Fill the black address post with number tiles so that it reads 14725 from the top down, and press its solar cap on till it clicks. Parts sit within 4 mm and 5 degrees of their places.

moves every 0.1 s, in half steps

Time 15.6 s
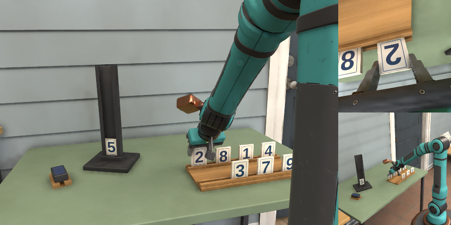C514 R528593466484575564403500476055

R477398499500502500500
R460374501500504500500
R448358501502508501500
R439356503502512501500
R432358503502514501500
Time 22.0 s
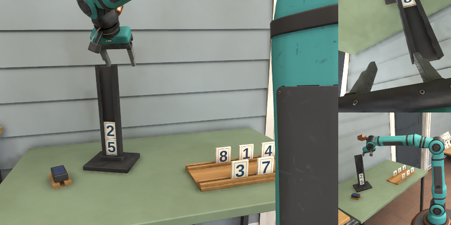C514 R469517466509575566401500514073

R647556442500488500500
R647560448500488500500
R648562452500486500500
R647564456500486500500
R647566460500486500500
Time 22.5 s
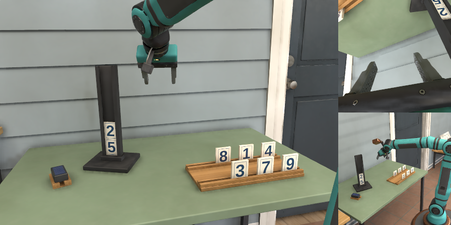C514 R497529456503574567400500504073

R647568462500486500500
R648570465500486500500
R646570466501484498500
R645570468501486498500
R645574470501486498500
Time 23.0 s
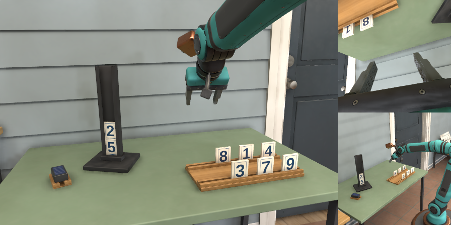C514 R532546448494574567400500491073

R645576470500486500500
R642580471500486500500
R642582473500488500500
R639586475501488498500
R635592475501490498500
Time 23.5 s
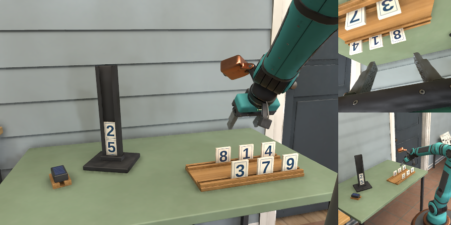C514 R562564443487574566402499481073

R624600476501490498500
R610602481498492499500
R579592486498494499500
R548576491
R522548496
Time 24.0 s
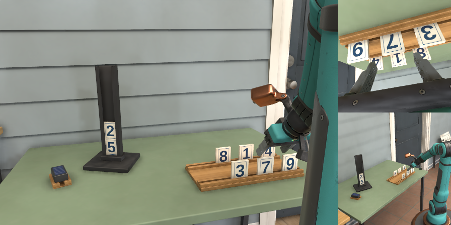C514 R581584439484574566403499476073

hold
hold
hold
hold
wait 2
R496498499
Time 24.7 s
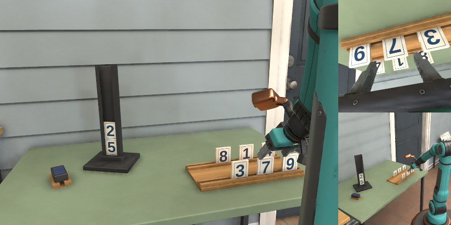C514 R582586439484574565403500476073

hold
R496498499
hold
hold
R496508507
R493520517
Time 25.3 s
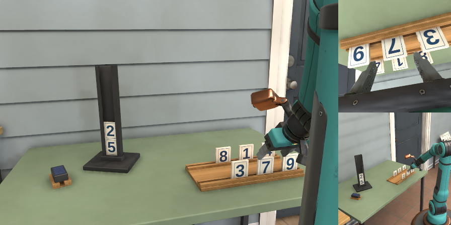C514 R581586440484574565403500476073

R491534529
R490540534
R490538534
R491532529
R495518517
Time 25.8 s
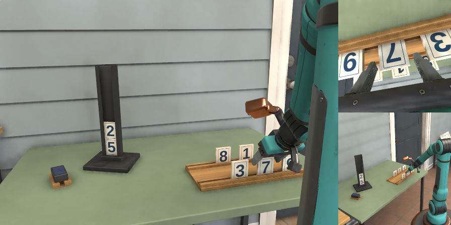C514 R579594447484574565403500476073

hold
hold
R499498498
hold
R498498499500500500460
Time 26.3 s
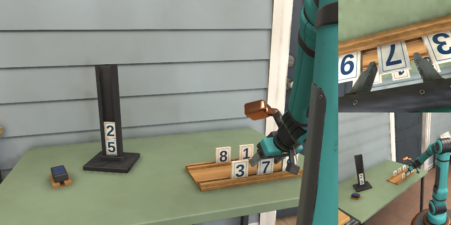C514 R579595448484574565403500476073

R498498499500500500460
R500498500500500500460
R501498498500500500490
R501496498500500500490
R499486498500500500490
R499472498
R494444498
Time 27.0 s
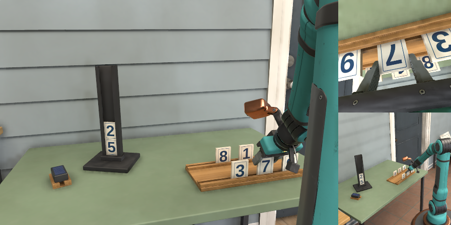C514 R579594448484574565403500476055

R487416502
R467384507502502499500
R446362513502504499500
R426354518502506501500
R415356520500508500500
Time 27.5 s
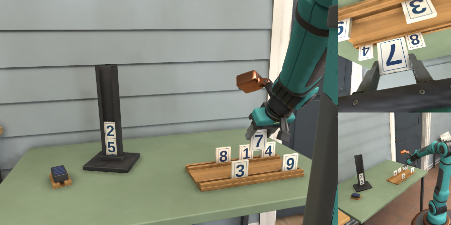C514 R573574449485574566402500478055

R403362523500510500500
R396366525502512501500
R392372526501514502500
R388376527501514502500
R383382530501514502500
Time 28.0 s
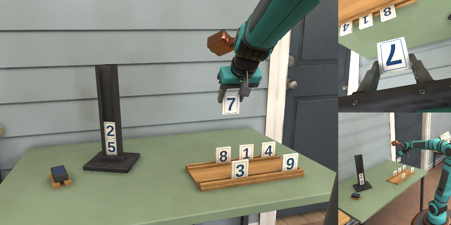C514 R549542456492574566401500488055

R378386530502514501500
R371394533502516501500
R369400532502516501500
R364408535501516502500
R360414535501516502500
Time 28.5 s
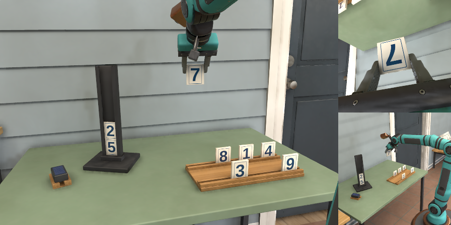C514 R522520463500574567400501499055

R356420536499514502500
R354428536500514500500
R351438537500514500500
R347446538502514501500
R342456539502512501500
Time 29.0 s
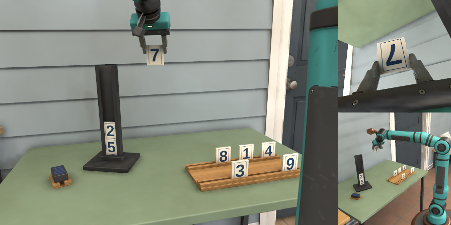C514 R490505472508574566401500511055

R342464539502510501500
R347474538500510500500
R356482536500508500500
R381488529499506502500
R413494520
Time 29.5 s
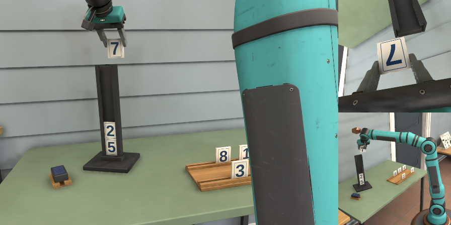C514 R458500480513574566402501518055

R453494511501502502500
hold
hold
hold
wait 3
R505496497
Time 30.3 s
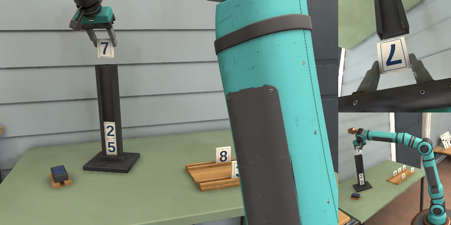C514 R451500482513574566402500519055

hold
hold
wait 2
R501500504
R497504510502500499500
R494512515
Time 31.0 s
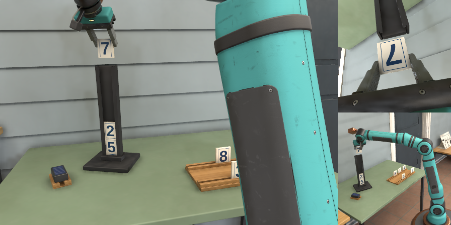C514 R451500482513574566402500519055

R492516514504500499500
R495518509
R499518504
R502518499
R502518499
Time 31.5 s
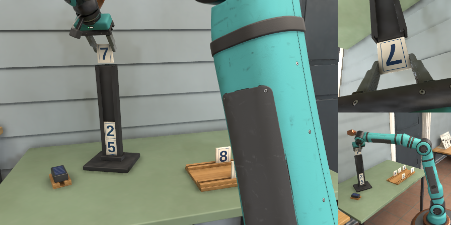C514 R450505485513573567402500519055

R503520497
R502522499
R502524499
R502526499
R503528497
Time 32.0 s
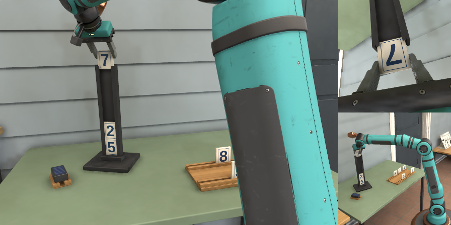C514 R450510485513573567402500519055

R503526497
R503516497
R502506499
hold
hold
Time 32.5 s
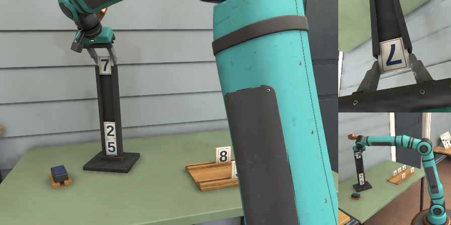C514 R450514485513573567402500519055

hold
R503496497500500500518
hold
hold
R502498499
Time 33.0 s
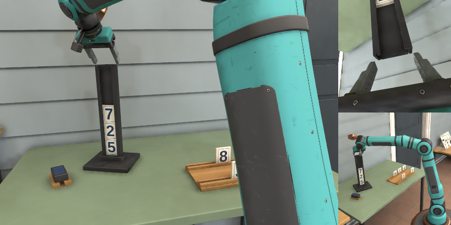C514 R450514484513573567402500519073

R502494499
R511478499
R526460497500498500500
R564460494500496500500
R605476492500494500500
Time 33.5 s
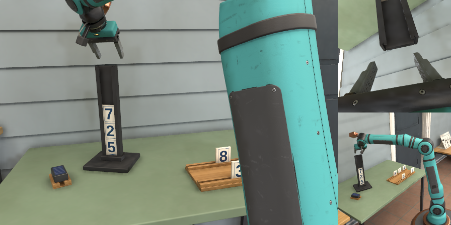C514 R456509484512573567402500518073

R637502489500492500500
R652524489500492500500
R654540487500490500500
R652548489500490500500
R650554488500488500500
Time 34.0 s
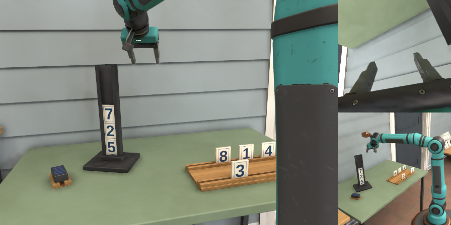C514 R488516482507573568401500510073

R648558488498488499500
R648562488498488499500
R646562487498488499500
R646564487500488500500
R644566487500486500500
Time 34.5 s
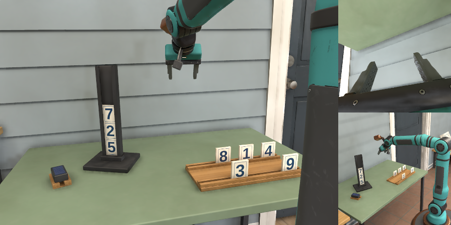C514 R519530480500573568400500501073

R643570488500486500500
R641570488498486499500
R641572488498486499500
R639574487498488499500
R639578489501488498500
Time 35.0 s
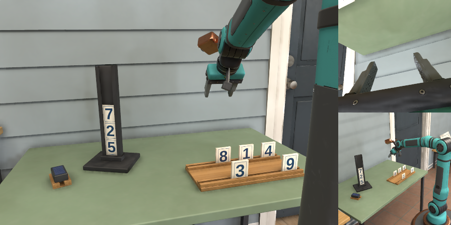C514 R550546477492574567401499490073

R637580489501488498500
R637584489499488498500
R635584488498488499500
R631590489498488499500
R626594490499490498500
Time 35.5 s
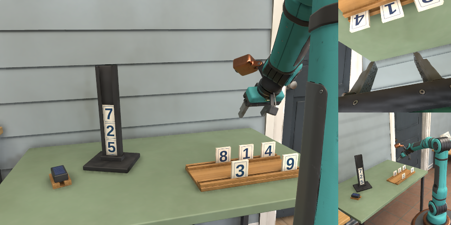C514 R579565475486574566402499480073

R614600490499492498500
R599600490501494498500
R571590492500496500500
R543572494501496498500
R518542497
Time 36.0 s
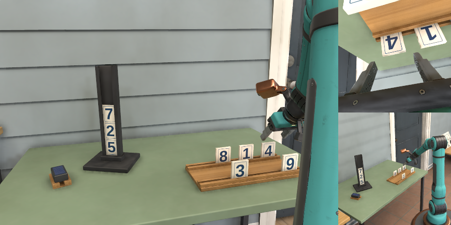C514 R596584474484574565403500476073

R505518497
hold
hold
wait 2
R496498499
R494496498
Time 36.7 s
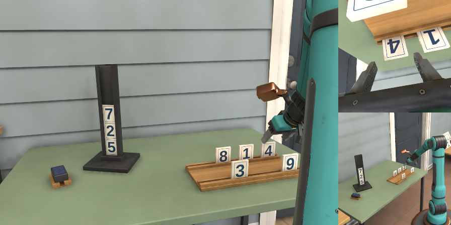C514 R596586474484574565403500476073

hold
hold
hold
R496508507
R493520517
R490534528
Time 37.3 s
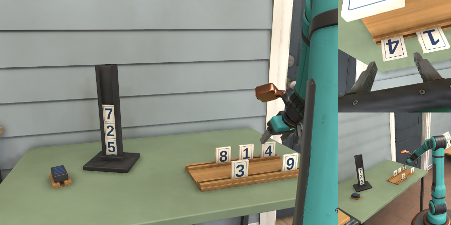C514 R596586475484574565403500476073

R488540534
R490538533
R492532527
R493518517
R496508507
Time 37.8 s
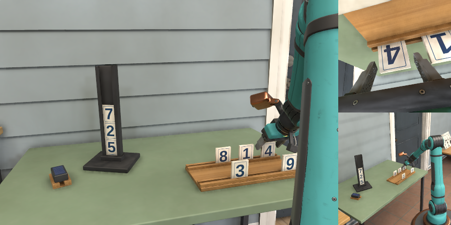C514 R594595482484575565403500476073

R498500501500500500500
hold
hold
R499496498500500500460
R499496498500500500460
R501496498500500500460
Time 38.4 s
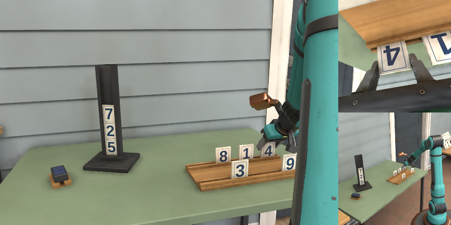C514 R594595482484575565403500476055

R501498498500500500490
R501496498500500500490
R499486498500500500490
R499470498
R497440497
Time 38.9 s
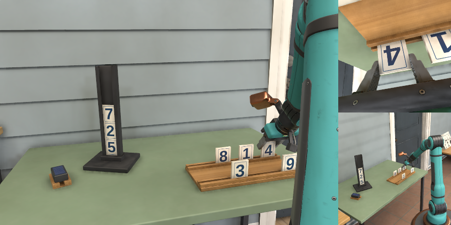C514 R594595482484575564403500476055

R493412496
R479378492500502500500
R465356485500504500500
R442346478502508501500
R423350473502508501500
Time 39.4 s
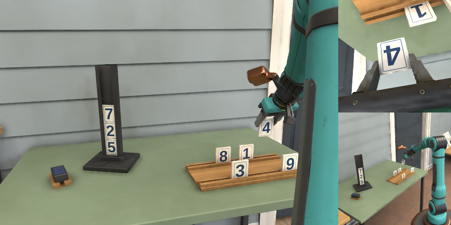C514 R589569480485575565402500478055

R405362470502510501500
R391372467500510500500
R380384468500512500500
R370394467500512500500
R363404470502512501500
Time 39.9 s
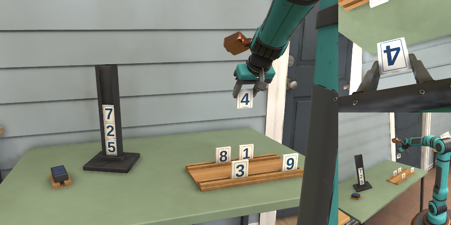C514 R565543474491575566401500487055

R359410470502512501500
R356416474502514501500
R352420477499514502500
R349426480499514502500
R346432483499514502500
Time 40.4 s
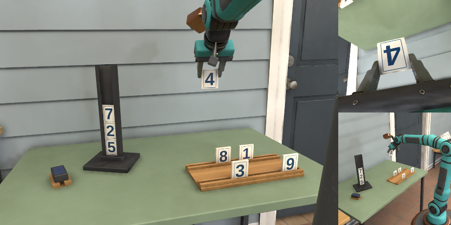C514 R534525469498575566400500497055

R343436487502514501500
R342438492502514501500
R342442499501514502500
R341446503499512502500
R341450507499512502500
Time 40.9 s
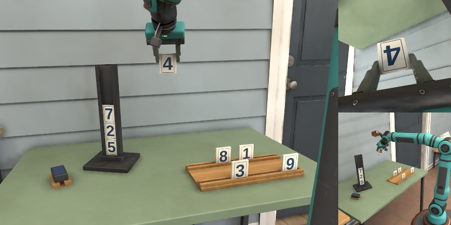C514 R504513468505574567400500507055

R340452513500512500500
R339454521500510500500
R341456530500510500500
R348462542499508502500
R360468550501508502500
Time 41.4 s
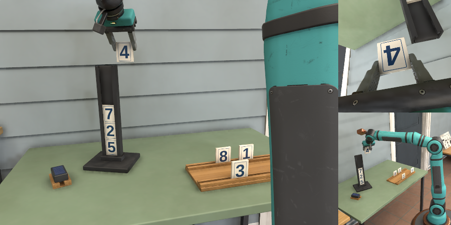C514 R466502473511575566401500516055

R389478550
R422484546502504501500
R460490530
hold
hold
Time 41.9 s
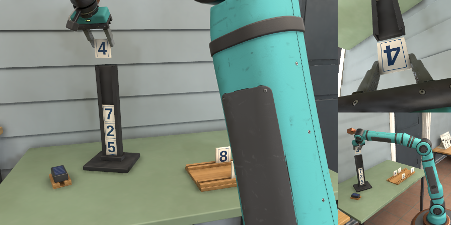C514 R449500482513574566402500519055

hold
hold
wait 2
R504498499
R507496498
hold
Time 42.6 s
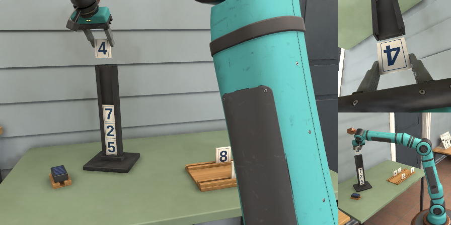C514 R449500482513574566402500519055

R505496497
hold
hold
R503500503
R504504507
R505512512
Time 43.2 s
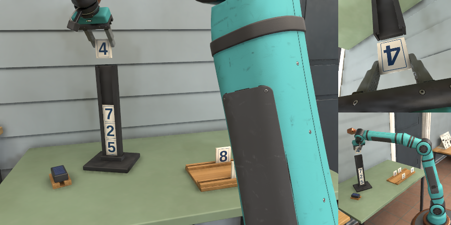C514 R449500483513574566402500519055

R505516512
R506518508
R503518503
R502518499
R502520499
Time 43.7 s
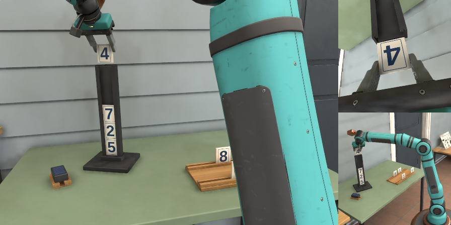C514 R450505485513574566402500519055

R502522499
R502522499
R502524499498500499500
R503526497
R502526499
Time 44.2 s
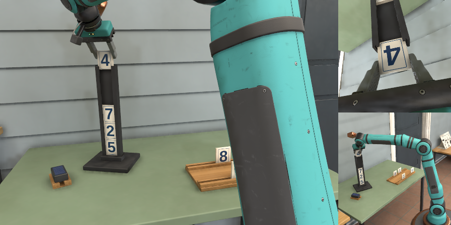C514 R450510485513575565402500519055

R502524499
R502516499
hold
hold
hold
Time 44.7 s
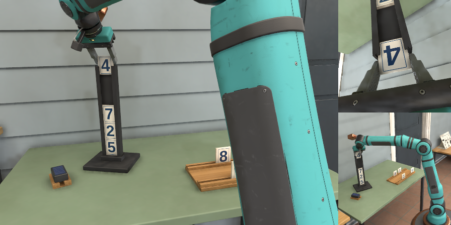C514 R450514485513575565402500519055

R503496497500500500518
hold
hold
hold
R502494499
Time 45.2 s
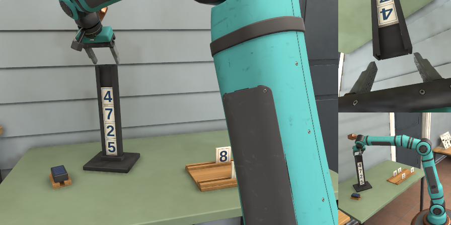C514 R450514485513575565402501519073

R509476498
R522458496502498501500
R561456491502496501500
R603468485502494501500
R635492482500492500500
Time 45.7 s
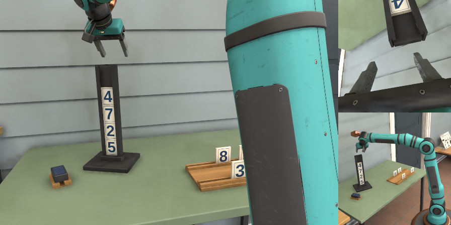C514 R461508483511574566401500517073

R650514480500490500500
R652534481500488500500
R651548478502488501500
R646556479502488501500
R644562478502488501500
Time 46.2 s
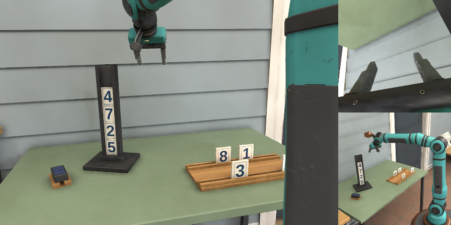C514 R493517479505574567400500508073

R641566482502486501500
R639570481502486499500
R637574480502484499500
R635580480501484498500
R633582481500486500500
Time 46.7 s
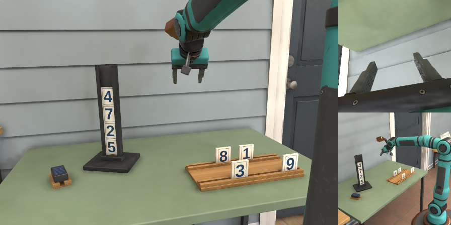C514 R520531476498573568400500497073

R629586482500486500500
R627590481502486501500
R625594481502486499500
R622598482502486499500
R618600483501488498500
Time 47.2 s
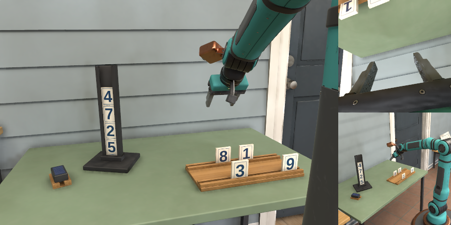C514 R547551472490572569401499486073

R615606484501488498500
R609610484500490500500
R599614484500490500500
R586612486501492498500
R559596491501494498500
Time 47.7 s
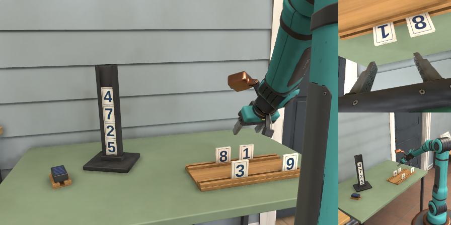C514 R571578469484572568403499477073

R538576492
R516544496
hold
hold
hold
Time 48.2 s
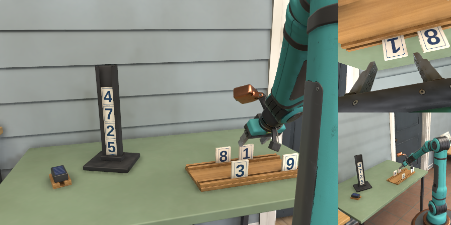C514 R575586468484572568403500477073

hold
hold
R497498497
hold
hold
R496496499
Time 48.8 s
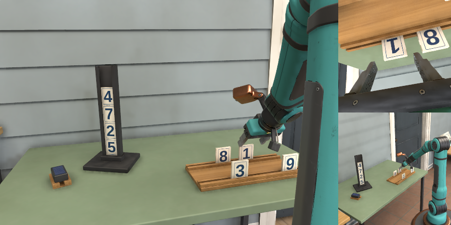C514 R574586468484572568403500477073

hold
hold
R501498498
R499502502
R497512511
R493524523
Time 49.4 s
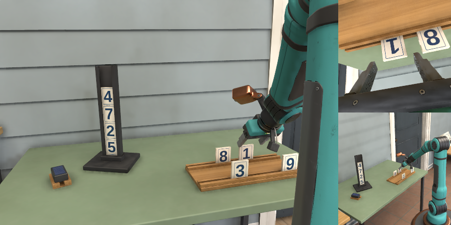C514 R574587469484572568403500477073

R490536533
R489538536
R490536534
R493526525
R496514513
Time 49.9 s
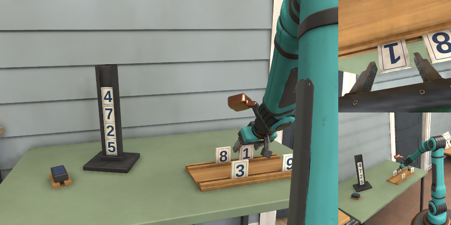C514 R572595477484572567403500477073

hold
hold
hold
R499498498500498500460
R499498498500498500460
R499496498500500500460
